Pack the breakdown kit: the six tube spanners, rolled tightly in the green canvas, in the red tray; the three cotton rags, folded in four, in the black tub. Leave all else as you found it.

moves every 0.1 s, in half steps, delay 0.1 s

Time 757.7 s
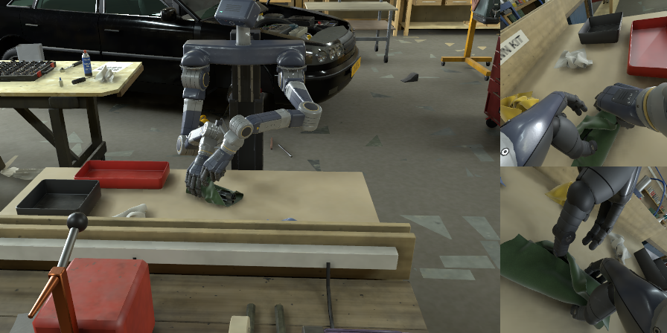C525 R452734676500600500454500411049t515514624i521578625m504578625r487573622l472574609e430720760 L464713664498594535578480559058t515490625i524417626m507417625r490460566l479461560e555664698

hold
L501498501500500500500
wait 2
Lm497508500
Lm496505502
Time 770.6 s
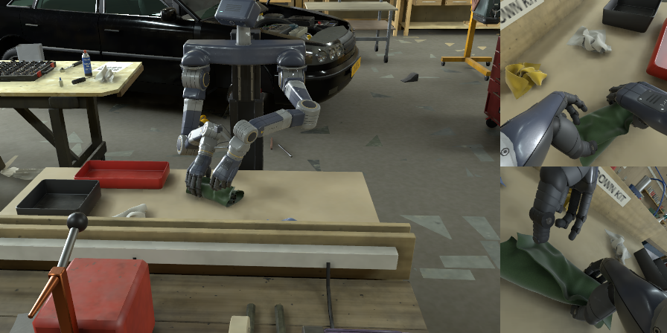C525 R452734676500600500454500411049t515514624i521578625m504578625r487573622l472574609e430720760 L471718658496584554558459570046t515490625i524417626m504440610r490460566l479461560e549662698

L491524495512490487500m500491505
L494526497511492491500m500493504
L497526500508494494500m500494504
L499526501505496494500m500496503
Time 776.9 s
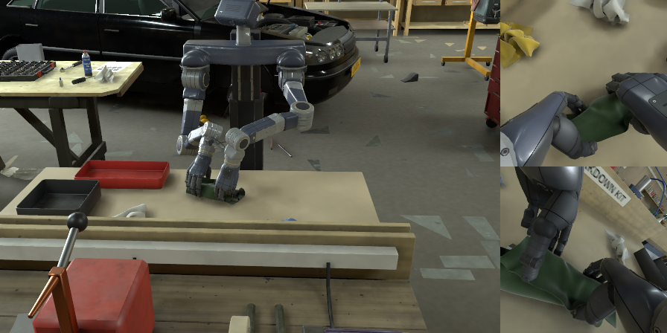C525 R452734676500600500454500411049t515514624i521579625m504577625r487572622l472574609e430720760 L474727667499579561539444573058t515490625i524417626m504417625r490460566l479461560e551665698

L503504506485500508500
L503502506486498506500
L503502506488498508500
L503502506488500508500e526502505
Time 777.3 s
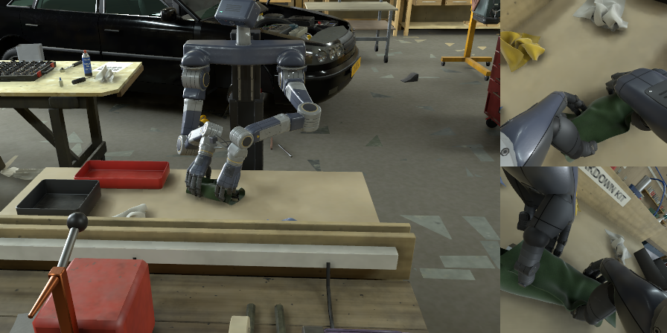C525 R452734676500600500454500411049t515514624i521579625m504577625r487572622l472574609e430720760 L474728667494585552542455579058t515490625i524417626m504417625r490460566l479461560e558667699

L503504506486500506500
L503504506486500506500
L502504507488500508500
L503504506488500508500
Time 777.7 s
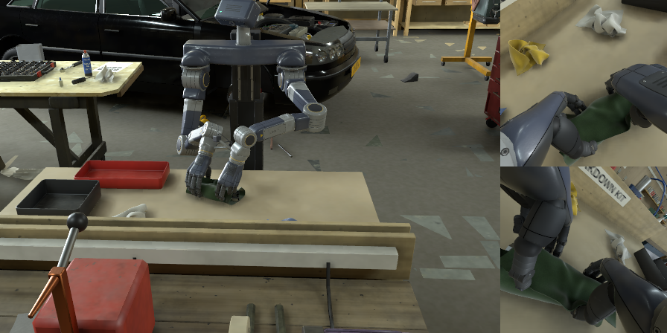C525 R452734676500600500454500411049t515514624i521579625m504577625r487572622l472574609e430720760 L474729668489590543544465583058t515490625i524417626m504417625r490460566l479461560e563668701

L503502506488500508500
L502502504489500506500
L502502504490500505500
L500502506494500503500
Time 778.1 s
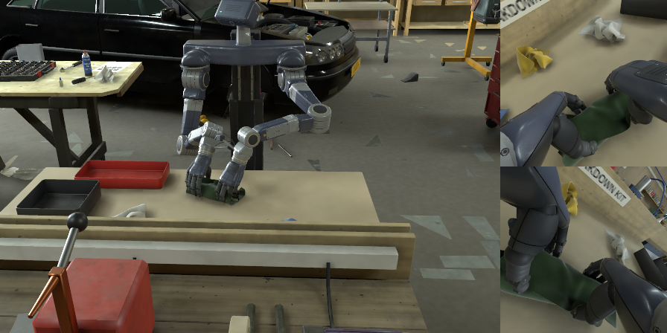C525 R452734676500600500454500411049t515514624i521579625m504577625r487572622l472574609e430720760 L475730668485592536545474585058t515490625i524417626m504417625r490460566l479461560e567669702

hold
hold
hold
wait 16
L500492494506502497500
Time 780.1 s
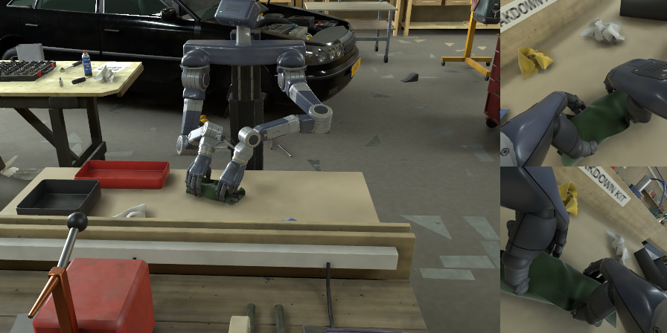C525 R452734676500600500454500411049t515514624i521579625m504577625r487572622l472574609e430720760 L475730668485592535545475586058t515490625i524417626m504417625r490460566l479461560e568670703

L501484487514502494500
L504478481519502491500
L509476481521502492500
L518472484513502498500e494482495
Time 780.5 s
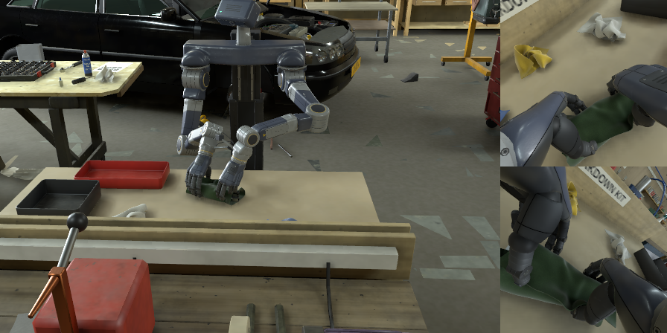C525 R452734676500600500454500411049t515514624i521579625m504577625r487572622l472574609e430720760 L475727665490589545545463582058t515490625i524417626m504417625r490460566l479461560e562667700

L525472488503502506500
L525478491
L514490497500500503500
hold
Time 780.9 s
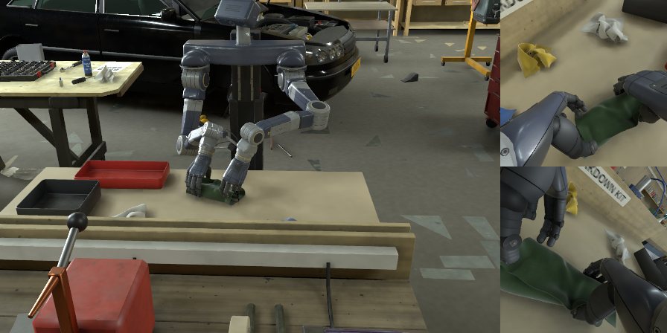C525 R452734677500600500454500411049t515514624i521579625m504577625r487572622l472574609e430720760 L480722662489587548547462580058t515490625i524417626m504417625r490460566l479461560e565665701

hold
L508494500499500501500
L521490498499500504500
L531486496499500507500
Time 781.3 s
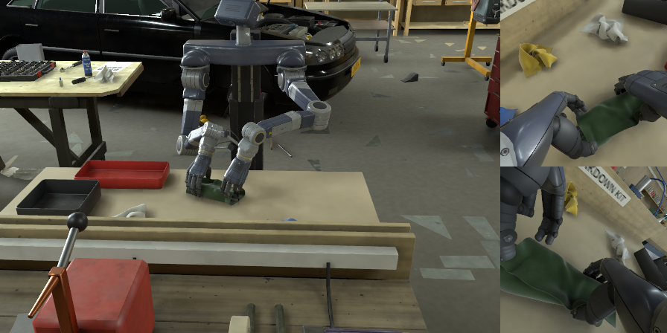C525 R452734676500600500454500411049t515514624i521579625m504577625r487572622l472574609e430720760 L481721662488587548547462580058t515490625i524417626m504417625r490460566l479461560e568665701

L535486494498500509500
L538492494496500510500
L538500497498500511500
L538508500499500510500
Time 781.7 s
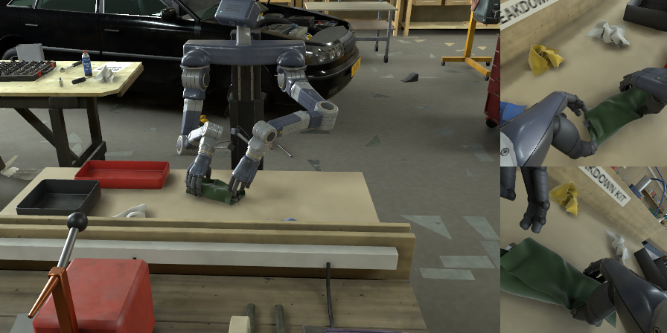C525 R452734676500600500454500411049t515514624i521579625m504577625r487572622l472574609e430720760 L489719660482587546549467581058t515490625i524417626m504417625r490460566l479461560e576669706

L538512500498500509500e532516521
L535514500498500509500
L533512500498502509500
L524508500499502507500
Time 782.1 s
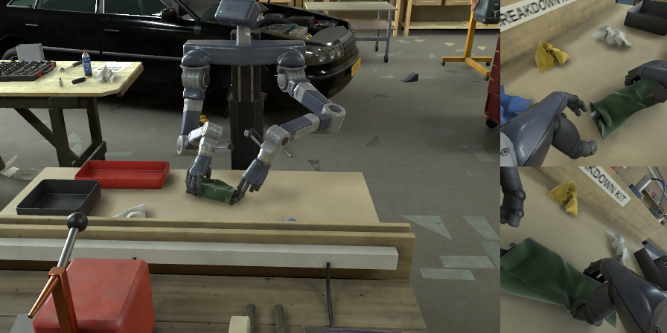C525 R452734676500600500454500411049t515514624i521579625m504577625r487572622l472574609e430720760 L497722660476586545552472581058t515490625i524417626m504417625r490460566l479461560e583673711

L516504501499500504500
L507502501
hold
hold
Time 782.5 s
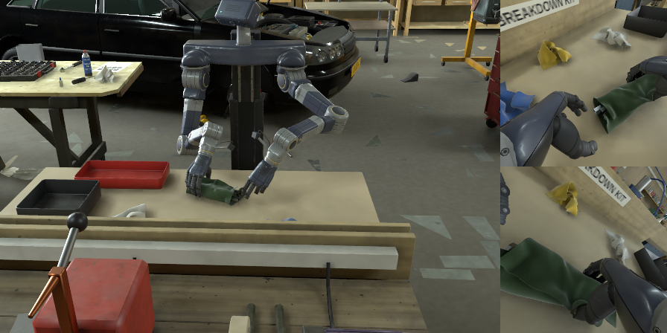C525 R452734676500600500454500411049t515514624i521579625m504577625r487572622l472574609e430720760 L500723660473585545553474581058t515490625i524417626m504417625r490460566l479461560e584674712

hold
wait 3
L495510509506498497500
L492520514510496493500
L491524516512496490500
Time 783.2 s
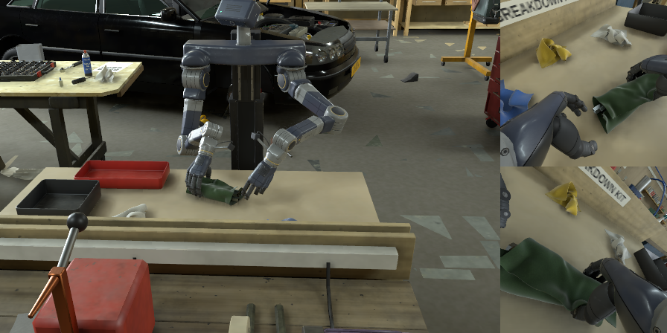C525 R452734676500600500454500411049t515514624i521579625m504577625r487572622l472574609e430720760 L499726661475584548551470581058t515490625i524417626m504417625r490460566l479461560e583674711

L494522516512498490500
L495514512
hold
hold
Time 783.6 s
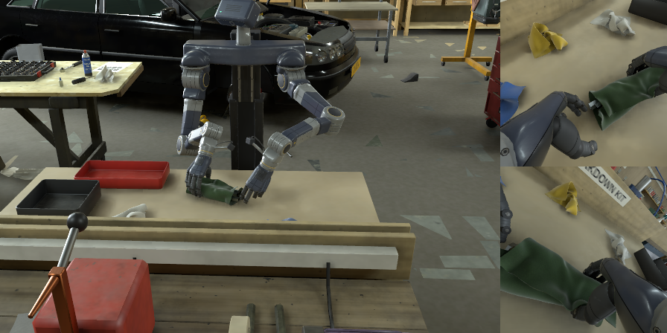C525 R452734676500600500454500411049t515514624i521579625m504577625r487572622l472574609e430720760 L498729663478583552549463579058t515490625i524417626m504417625r490460566l479461560e580674710

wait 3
L497498503
L495498506500498500500
L490498507
L490500507
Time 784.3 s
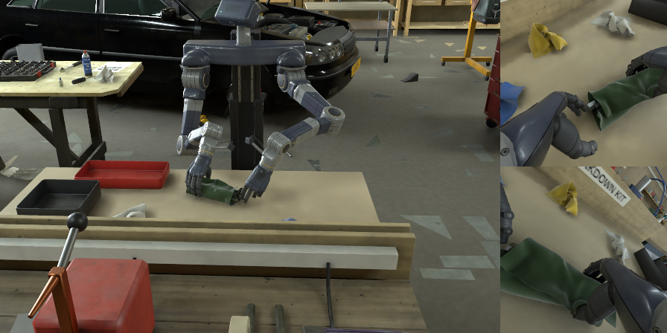C525 R452734676500600500454500411049t515514624i521579625m504577625r487572622l472574609e430720760 L497729664478583552548463579058t515490625i524417626m504417625r490460566l479461560e580674710

L489500506
L489500506e493494493
L489498506
L489498506
